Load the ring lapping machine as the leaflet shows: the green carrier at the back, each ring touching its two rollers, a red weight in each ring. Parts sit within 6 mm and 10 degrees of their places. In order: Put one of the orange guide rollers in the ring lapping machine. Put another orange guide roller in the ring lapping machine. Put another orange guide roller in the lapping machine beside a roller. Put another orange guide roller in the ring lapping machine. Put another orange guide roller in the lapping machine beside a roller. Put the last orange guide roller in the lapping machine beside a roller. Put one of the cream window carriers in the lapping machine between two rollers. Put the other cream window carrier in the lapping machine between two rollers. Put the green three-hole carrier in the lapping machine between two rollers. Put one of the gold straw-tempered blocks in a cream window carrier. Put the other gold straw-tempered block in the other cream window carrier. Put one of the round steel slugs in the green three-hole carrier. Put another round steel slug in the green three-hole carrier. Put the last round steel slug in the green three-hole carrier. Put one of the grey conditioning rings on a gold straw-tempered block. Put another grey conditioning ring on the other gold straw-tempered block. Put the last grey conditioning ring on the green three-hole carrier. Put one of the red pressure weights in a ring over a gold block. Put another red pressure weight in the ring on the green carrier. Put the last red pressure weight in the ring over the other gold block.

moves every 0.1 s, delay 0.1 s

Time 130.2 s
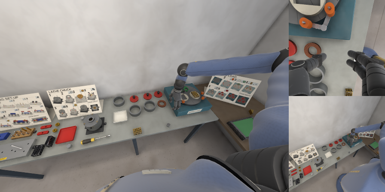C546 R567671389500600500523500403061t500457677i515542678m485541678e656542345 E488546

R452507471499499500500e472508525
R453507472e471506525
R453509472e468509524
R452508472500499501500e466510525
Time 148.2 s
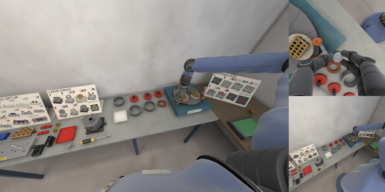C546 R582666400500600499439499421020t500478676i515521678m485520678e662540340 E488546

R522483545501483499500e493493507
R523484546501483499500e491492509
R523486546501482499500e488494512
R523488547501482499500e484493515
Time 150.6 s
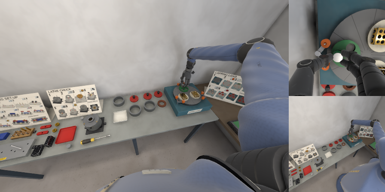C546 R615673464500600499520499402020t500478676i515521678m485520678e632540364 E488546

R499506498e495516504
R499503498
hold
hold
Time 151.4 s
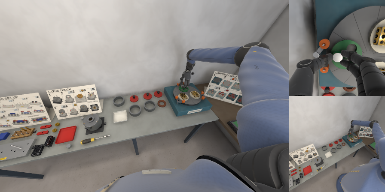C546 R615675464500600498520498402021t500477676i515521678m485520678e631545365 E488546

Rt500497500i500504500m500503500
Rt500496500i500505500m500505500
Rt500495500i500507500m500508500
Ri500507501m500508501
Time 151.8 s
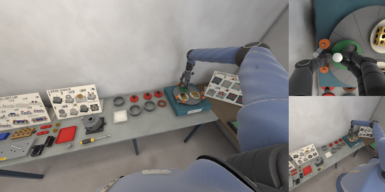C546 R615675464500600498520498402028t500473676i515524677m485523677e631545365 E488546

R499497498t500497500i500507501m500509501
R499491498i500506501m500507501
R499483498i500503500m500503500
R494477497500502500500i500499500m500499500
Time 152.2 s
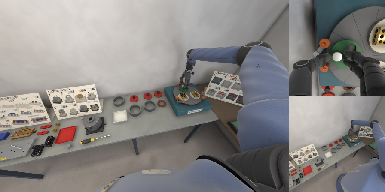C546 R615673464500600498520498402040t500469676i515532678m485532678e632544364 E488546

R487475494500505499500m500497500
R474476490500508499500
R461478487500510500500
R453483484500511500500i500499500
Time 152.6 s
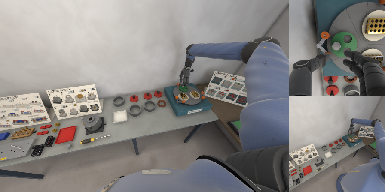C546 R607663461500600499511499401038t500469676i515530678m485530678e634539363 E488546

R451486483500511500500e492497505
R450487483500511500500e489497507
R449488483499512500500e487498508
R448490483499512501500e484499510
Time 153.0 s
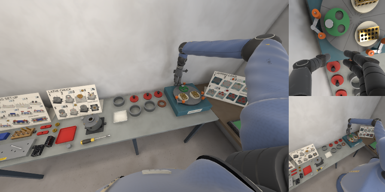C546 R585658455501600500494500400038t500469676i515529678m485530678e634537363 E488546

R449490483500511500500e482492510
R449491482500511500500e480492511
R449492482499511501500e480497511
R449492483499511501500e479497511
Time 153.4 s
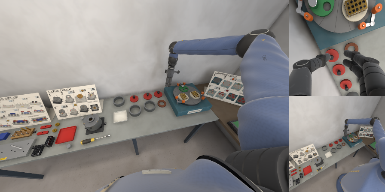C546 R563655447501600500476500403038t500469676i515529678m485530678e627533367 E488546

R449492483500511500500e474490512
R449492483500512500500e473491512
R449493482500512500500e474499512
R449494482500511501500e474504512
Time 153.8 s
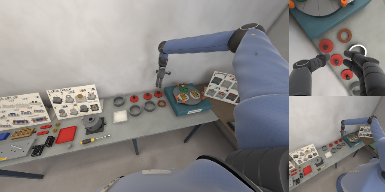C546 R541652441501600500459500409038t500469676i515529678m485530678e617529372 E488546

R448494483500511501500e469496512
R449495483500511500500e464490512
R448494482500511500500e465493511
R449495482500511501500e466502511
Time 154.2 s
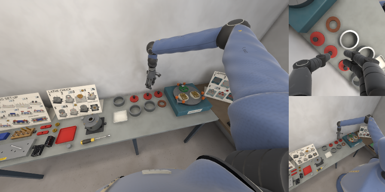C546 R518650434501600500444501417038t500469676i515529678m485530678e604526377 E488546

R449495483500511501500e468506510
R450495483500512500500e462498509
R449496483500512500500e457491508
R448496482500511500500e458496507
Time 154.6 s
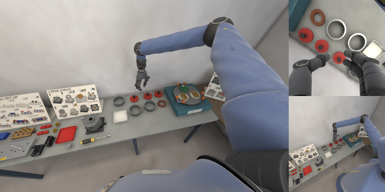C546 R496649427501600500430501429038t500469676i515529678m485530678e588525381 E488546

R448496482500511501500e462503506
R449497482500511501500
R449496483500511501500e460505504
R449498483500511500500e454494501
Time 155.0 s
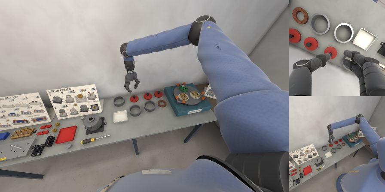C546 R474647420500600500419500442038t500469676i515529678m485530678e571524384 E488546

R449497482500511500500e452495500
R448497482500512500500e455505500
R449499482500512500500e457511499
R449500483501511501500e455510497
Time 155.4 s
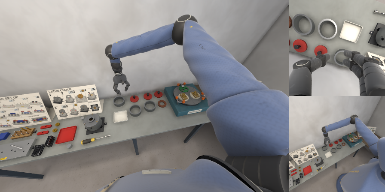C546 R451648413501600500409501458038t500469676i515529678m485530678e551523384 E488546

R449500483501511501500
R449501482500511500500e451505492
R449502482500511500500e448497488
R450502483501511501500e451503488
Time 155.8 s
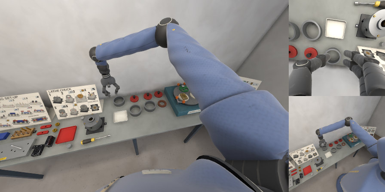C546 R429648406501600500403501474038t500469676i515529678m485530678e530525381 E488546

R454504484500510501500e457512489
R464506487500508501500e466514491
R475505491501506501500e475512493
R487502495e487511497
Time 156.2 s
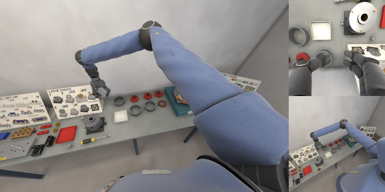C546 R411650400501600500401501488038t500469676i515529678m485530678e512527377 E488546

Re495506499
R501499499500500500500
hold
hold
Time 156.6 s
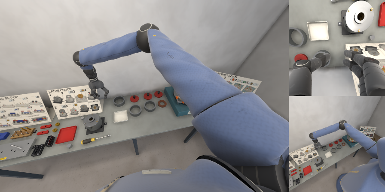C546 R409651400501600500401501490038t500469676i515529678m485530678e509529376 E488546

B500501501
B500503510
B500506527
B500509543
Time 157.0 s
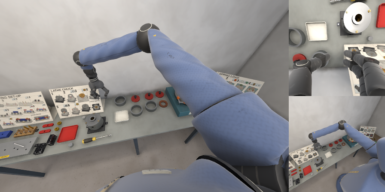C546 R409651400500600500401500489038t500469676i515529678m485530678e510529376 E488546

B500512554
B500513559
B500512556
B500510546
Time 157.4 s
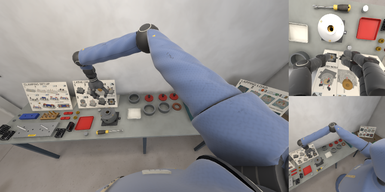C546 R409651399501600500401501489038t500469676i515529678m485530678e513529375 E488546

B500507531
hold
hold
hold
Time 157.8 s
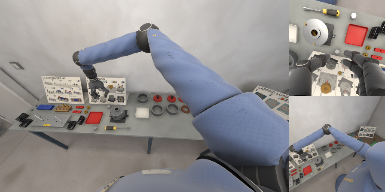C546 R410651400501600500401501489038t500469676i515529678m485530678e510529376 E488546

hold
hold
R498501499
R498510502
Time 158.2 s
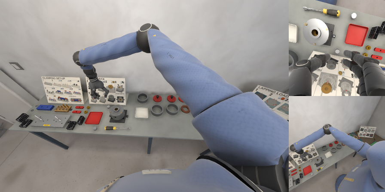C546 R409651400500600500401500489038t500469676i515529678m485530678e509529376 E488546

R498522506
R498534510
R497542513
R496545514e485534496
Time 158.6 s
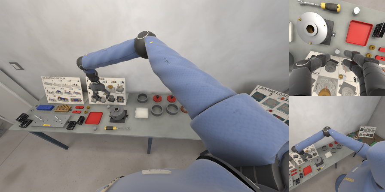C546 R408663404501600499401501489038t500469676i515529678m485530678e506536376 E488546

R496546514501501501500e485533494
R496545512
R498542510
R499534507
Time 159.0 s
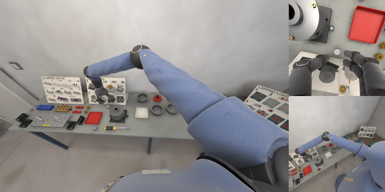C546 R407683410500600499400500490038t500469676i515529678m485530678e500550373 E488546

R499524504
R499511501
R500502500
hold
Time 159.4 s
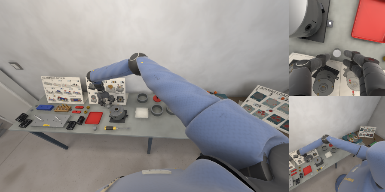C546 R407693412500600500400500490038t500469676i515529678m485530678e497559371 E488546

hold
R500507499
R501515499
R501517498
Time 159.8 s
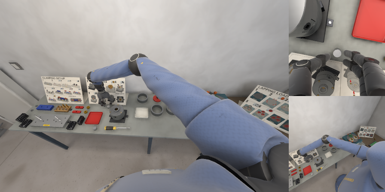C546 R407695412500600500400500490038t500469676i515529678m485530678e497560371 E488546

R500515499
R500512499
R500509499
R500504499e494504496
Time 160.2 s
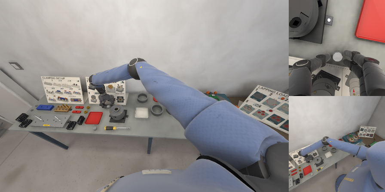C546 R407702412500600500400500490038t500469676i515529678m485530678e496565370 E488546

hold
hold
hold
Rt500504500i500496500m500495500
hold
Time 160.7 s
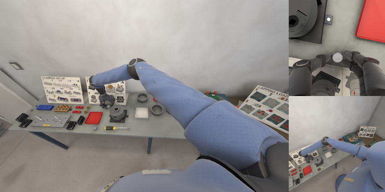C546 R407703412500600500400500490038t500469676i515529678m485530678e495566369 E488546

Rt500504500i500495500m500495500
Rt500504500i500495500m500495500
Rt500504500i500496500m500495500
Rt500504500i500495500m500495500
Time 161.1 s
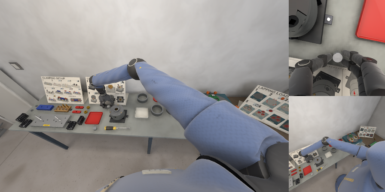C546 R407703412500600500400500490026t500475676i515524678m485523678e495566369 E488546

Rt500501500i500495500m500499500
Rt500503499i500498499m500497499
Rt500511496i500493497m500491497
Rt500514495i500491496m500489496
hold
Ri500491497m500489496
hold
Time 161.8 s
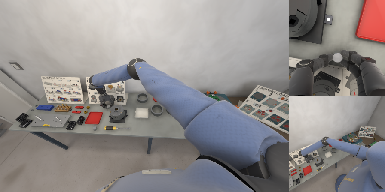C546 R407703412500600500400500490021t500477676i515521677m485521678e495566369 E488546

hold
R500491499500499500500t500513495i500490497
R500483498500497500500
R501474497500495500500
R501467496500492500500t500514495i500489497m500488496
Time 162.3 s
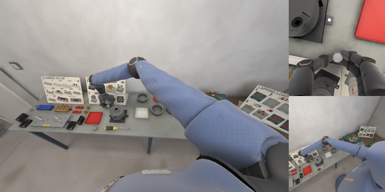C546 R407699412500600500401500488021t500478676i515521677m485520678e496563370 E488546

R501458495500489500500t500516494i500488496m500486495
R501454492500488499500t500518493i500486495m500485495
R502452490500487499500e504463503
R502451488499487499500e505461502
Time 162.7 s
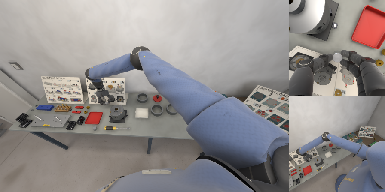C546 R407683410500600501404500473020t500478676i515521678m485520678e500550373 E488546

R502451488499487499500e505462500
R503452487499487499500e505465499
R503454486499487499500e507468499
R502458486499488500500e505471498
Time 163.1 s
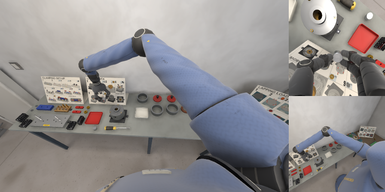C546 R408662405500600501411500455020t500478676i515521678m485520678e505532374 E488546

R502469487499491500500e502477497
R502479489500494499500e502487498
R501489494500497499500e499497499
Re497501499
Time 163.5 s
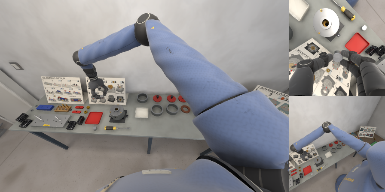C546 R409648400500600501418500442020t500478676i515521678m485520678e508520374 E488546

R499499499499500500500
hold
hold
B500498490
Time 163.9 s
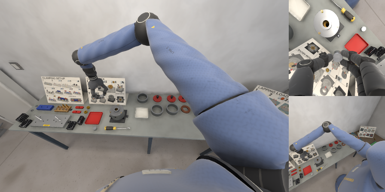C546 R409648400500600500419500442020t500478676i515521678m485520678e508520374 E488546

B500495473
B501492458
B501489447
B501488442
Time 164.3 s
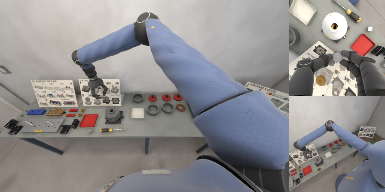C546 R410648400501600500419501442020t500478676i515521678m485520678e509520374 E488546

B500489445
B500491455
B501494470
hold
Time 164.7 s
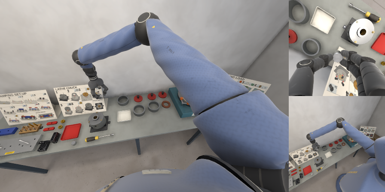C546 R409648399500600500419500442020t500478676i515521678m485520678e507520373 E488546

hold
hold
hold
hold
